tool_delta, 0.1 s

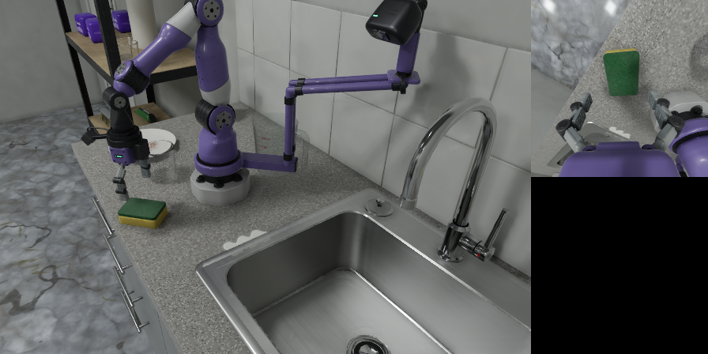R -291 491 726, 1 100 0, 25 0 97, 82. Camera 1491, -1 54 84, 100 1 0

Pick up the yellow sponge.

R500501508500501497500
